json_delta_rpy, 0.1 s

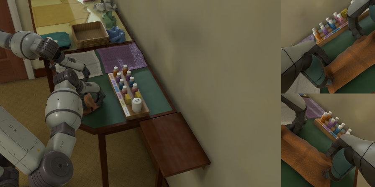R 545 -12 30, -1 0 -100, 96 28 -1, 45, tips 21 25 153, 30 91 154, 6 90 154. L 514 169 30, 0 -1 -100, -100 0 0, 45, tips 21 -25 153, 30 -90 155, 6 -91 155. Base. Camera 379 -1128 1134, 26 68 -68, 94 -33 3

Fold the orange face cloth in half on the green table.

{"right": {"position": {"x": 1.4, "y": 0.7, "z": -0.2}}, "left": {"position": {"x": 1.1, "y": -0.2, "z": 0.0}}}
